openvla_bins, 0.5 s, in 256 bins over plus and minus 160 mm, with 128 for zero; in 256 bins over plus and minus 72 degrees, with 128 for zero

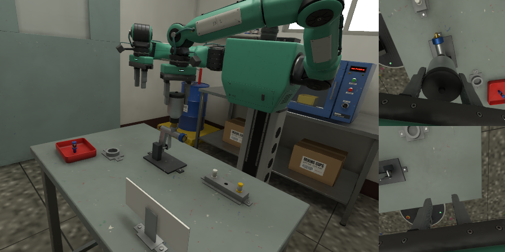R -215 -181 967, -11 94 33, -73 -30 61, 36. L -46 -87 764, -10 93 34, -91 5 -40, 58. Base. Camera 436, 10 -94 -34

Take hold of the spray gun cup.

128 128 128 128 128 128 84 127 136 131 128 128 128 113 128 128 128
